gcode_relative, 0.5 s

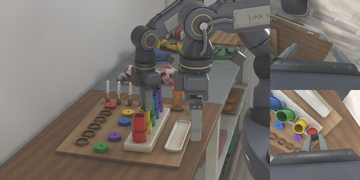R 490 -60 167, 0 0 -100, -55 84 0, 21. L 361 381 325, 0 0 -100, 0 100 0, 110. Base. Camera 416 1267 758, 8 -92 -37, -100 -7 -2

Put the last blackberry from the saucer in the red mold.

T1 G91 G1 X15.1 Y-0.5 Z-7.7 A0.0 B0.0 C0.0 S19.7
